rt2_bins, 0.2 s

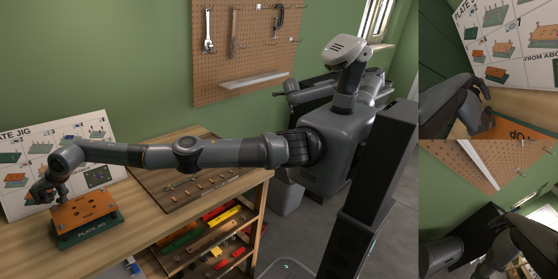R 476 -469 140, -5 -36 -93, 49 -82 29, 96, tips 17 -13 122, 29 106 123, 6 107 125, -18 107 121. L 597 762 76, 1 -1 -100, -76 -65 0, 5, tips 18 -31 108, 25 -61 109, 6 -44 74, -13 -40 66. Base. Camera -227 828 687, 64 -59 -49, -67 -74 1

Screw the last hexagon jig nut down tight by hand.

0 128 128 128 128 128 128 0 128 128 128 128 128 128 128 128 128 128 128 128 129 118 129 128 128 128 242 128 128 128 128 128 128 128 128 128 128 128 128 128 128 128
